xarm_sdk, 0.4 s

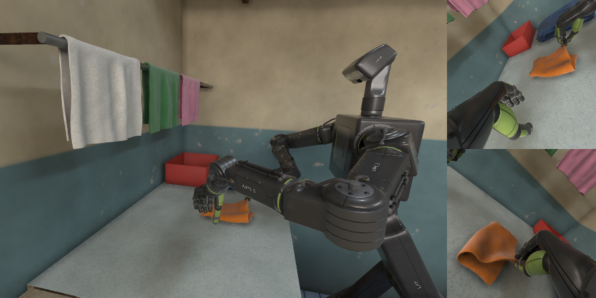R 427 -78 71, 39 -3 -92, 92 -6 39, 0, tips 15 39 125, 21 53 126, 2 52 125, -13 47 122, -27 49 109. L 506 227 132, 5 -7 -100, -61 79 -9, 49, tips 14 -15 125, 21 -79 125, 4 -79 125, -13 -80 121, -28 -82 109. Base. Camera 325 858 487, 23 -95 -21, -97 -24 4
right.set_servo_cartesian([426.9, -77.9, 71.3, 157.2, 0.1, 86.1])
right.set_gripper_position(0)
right.move_thumb(14.9, 39.5, 124.9)
right.move_index(20.8, 53.1, 126.3)
right.move_middle(2.4, 51.5, 125.4)
right.move_ring(-12.6, 46.7, 121.9)
right.move_little(-27.1, 48.5, 109.3)
left.set_servo_cartesian([506.3, 227.2, 132.0, -175.1, -0.4, -142.6])
left.set_gripper_position(438)
left.move_thumb(14.5, -14.7, 124.7)
left.move_index(21.2, -79.4, 125.5)
left.move_middle(4.2, -78.9, 125.2)
left.move_ring(-12.6, -80.1, 121.3)
left.move_little(-27.6, -81.5, 109.0)
base.move(0.0, 0.0, 0.0)

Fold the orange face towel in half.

right.set_servo_cartesian([419.7, -48.0, 98.4, 161.0, 0.1, 85.1])
right.move_thumb(19.8, 77.5, 104.4)
right.move_index(19.1, 30.2, 115.2)
right.move_middle(4.6, 40.7, 119.8)
right.move_ring(-12.6, 46.6, 121.9)
right.move_little(-27.0, 48.5, 109.3)
left.set_servo_cartesian([506.4, 227.5, 132.0, -175.1, -0.4, -142.6])
left.set_gripper_position(437)
left.move_index(21.1, -79.3, 125.5)
left.move_middle(4.2, -79.6, 125.2)
left.move_ring(-12.5, -80.3, 121.3)
left.move_little(-27.5, -81.0, 108.9)
base.move(0.1, 0.0, 0.0)
